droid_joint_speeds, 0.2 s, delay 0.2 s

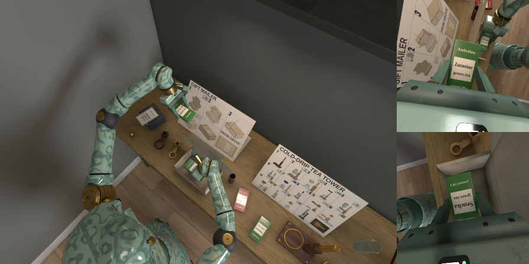R joints 92 -7 -87 63 -107 81 -61, 500 172 107, -11 43 -90, 97 25 0, 57. L joints 128 52 -94 64 -106 124 -98, 573 363 365, 11 -37 -92, -96 -29 0, 57. Torso joints 253. Base. Camera 317 -160 1280, 24 38 -89, 81 -59 -3

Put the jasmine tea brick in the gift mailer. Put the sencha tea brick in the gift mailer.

[-0.30, -0.13, -0.10, -0.37, -0.01, -0.24, -0.21, 0.57, 0.00, 0.00, 0.00, -0.01, 0.00, 0.00, -0.01, 0.57, 0.000, 0.000, 0.000, 0.00]
